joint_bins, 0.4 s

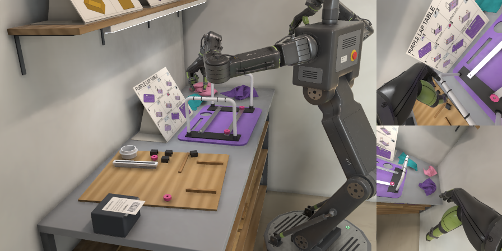R joints 52 79 -7 129 -94 103 -139, 353 -345 410, -1 0 -100, 100 -1 -1, 96, tips 15 -12 123, 21 106 124, 4 106 125, -13 107 122, -28 104 102. L joints 74 64 -65 114 59 -100 57, 451 340 256, -25 14 -96, -93 -32 20, 25, tips 15 -19 125, 15 -74 125, 6 -44 74, -10 -40 66, -21 -40 59. Torso joints 465. Base. Camera -748 1549 742, 68 -64 -36, -70 -71 -5

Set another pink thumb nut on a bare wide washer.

128 128 128 128 128 128 128 255 128 128 128 128 128 128 128 128 128 128 128 128 128 128 128 111 156 128 112 105 144 142 65 128 128 128 128 128 128 128 128 128 128 128 128 128 128 128 128 128 128 128
